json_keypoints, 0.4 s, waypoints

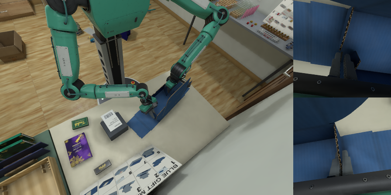R 552 -68 819, 55 10 -83, 17 -99 -1, 3. L 470 143 845, -1 -1 -100, 16 -99 0, 8. Base. Camera 749 -364 1613, -36 37 -86, 61 79 9
{"right": {"points": [485.7, -79.6, 918.6, 550.0, -56.5, 819.4, 553.9, -78.8, 819.2]}, "left": {"points": [471.7, 144.1, 964.6, 472.4, 129.5, 844.6, 468.0, 157.3, 844.5]}, "base": [0.0, 0.0, 0.000]}

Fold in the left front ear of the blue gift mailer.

{"right": {"points": [482.6, -80.7, 904.9, 549.3, -58.0, 807.3, 552.8, -77.7, 807.1]}, "left": {"points": [452.7, 106.1, 964.4, 453.6, 91.0, 844.5, 449.1, 119.8, 844.3]}, "base": [0.1, 0.0, 0.000]}
